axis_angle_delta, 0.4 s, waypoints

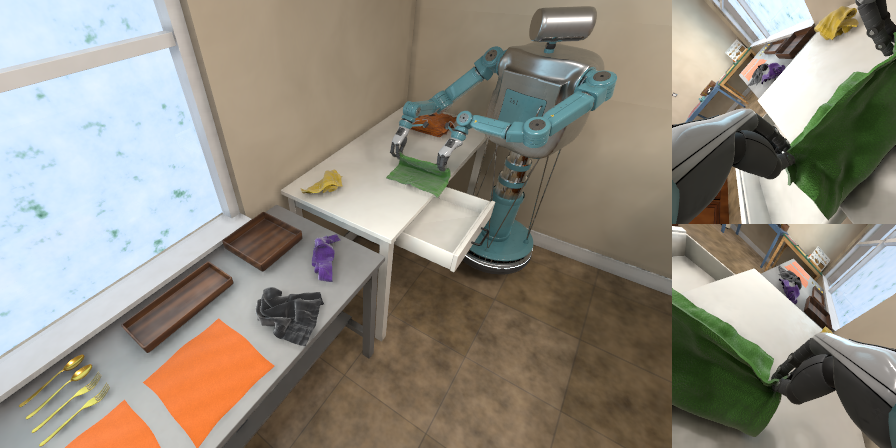R 593 -284 888, -2 0 -100, 98 19 -2, 0, tips 16 43 123, 22 53 126, 3 49 123. L 517 -65 899, -2 0 -100, -98 -19 2, 0, tips 17 -47 121, 21 -56 125, 4 -53 123. Base. Camera 1653 844 1759, -39 -65 -65, -84 55 -4

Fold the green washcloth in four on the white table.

right position: 2.3 0.6 -1.8; rotation: -0.74 0.67 -0.04 0.4; thumb: 0.5 3.4 -2.0; index: -0.4 -2.9 -1.6; middle: 0.2 -0.9 -0.5
left position: 2.9 0.8 -2.0; rotation: -0.29 0.92 0.27 3.6; thumb: 0.4 -3.0 -1.9; index: -0.1 2.6 -1.3; middle: 0.1 0.8 -0.4
base: 0.0 0.0 0.0
